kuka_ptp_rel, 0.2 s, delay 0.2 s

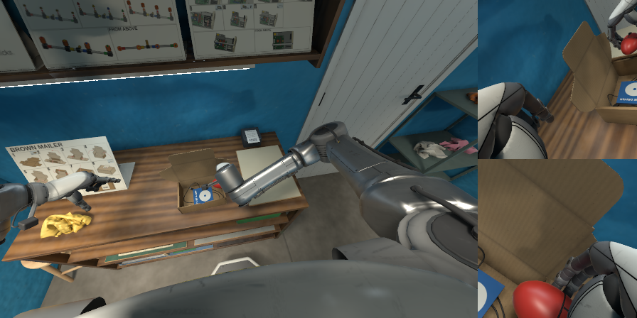R joints 60 31 -101 115 15 -82 112, 512 -3 964, 0 0 -100, 100 5 -1, 51, tips 13 18 134, 25 85 135, 6 84 136, -12 81 132. L joints 12 102 -57 117 -7 8 77, 459 426 1092, 11 -9 -99, -76 64 -14, 73, tips 9 10 133, 16 -112 134, 6 -47 80, -11 -43 71. Torso joints 931. Base. Head -10 52. Camera 129 -10 1622, 60 -11 -79, -17 -99 0

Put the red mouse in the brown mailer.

R: PTP_REL {A1 0.68, A2 -6.13, A3 0.46, A4 -5.77, A5 1.78, A6 -0.13, A7 0.07}
R: GRIP(35.8)
L: PTP_REL {A1 0.17, A2 0.13, A3 -0.11, A4 0.11, A5 -0.06, A6 -0.02, A7 0.15}
L: GRIP(72.8)
SET_torso({t1 -0.9})
